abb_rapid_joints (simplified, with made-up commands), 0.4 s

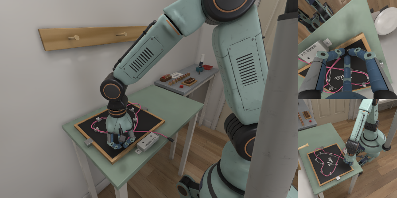R joints -33 9 118 -10 43 11, 326 213 832, -1 -1 -100, 88 48 -1, 11, tips 0 -15 146, 10 6 145, -11 6 145. Torso joints 129. Base. Camera -10 448 1271, 56 -66 -50, -75 -66 3
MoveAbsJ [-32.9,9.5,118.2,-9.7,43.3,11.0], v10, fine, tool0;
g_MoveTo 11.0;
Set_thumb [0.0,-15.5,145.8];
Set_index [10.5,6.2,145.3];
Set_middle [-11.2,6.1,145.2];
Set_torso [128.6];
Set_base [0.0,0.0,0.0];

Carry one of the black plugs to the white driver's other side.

MoveAbsJ [-34.8,12.2,116.9,-10.3,42.2,16.3], v60, fine, tool0;
g_MoveTo 0.0;
Set_thumb [0.0,-2.8,139.1];
Set_index [7.2,-2.1,142.0];
Set_middle [-10.7,0.7,144.2];
Set_base [0.0,-0.1,0.0];
